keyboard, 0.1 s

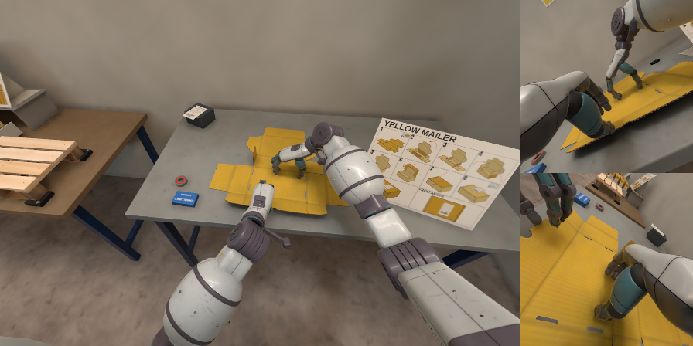R 122 676 588, 0 100 0, -95 0 31, 76, tips 21 9 153, 29 106 154, 5 104 154. L 24 630 423, 8 84 53, -12 54 -84, 27, tips 20 -29 155, 30 -77 155, 6 -77 155. Base. Head 3 49. Camera 1498, 0 75 66, 100 0 0

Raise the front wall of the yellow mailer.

R> x3 L> d2 r4 w11 x13 thumb 0 -2 -1
